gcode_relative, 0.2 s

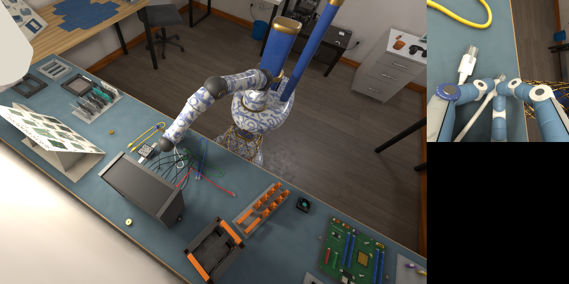R 414 -325 17, -67 -30 -68, -66 64 38, 6, tips 0 -13 145, 5 3 142, -11 8 145. Base. Camera 915 93 953, -49 -18 -85, -44 89 7

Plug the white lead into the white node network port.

G91 G1 X0.0 Y0.0 Z0.0 A0.0 B0.0 C0.0 S0.0
M100 (index) -0.6 -0.3 -1.4
M100 (middle) 0.9 -1.0 -2.0
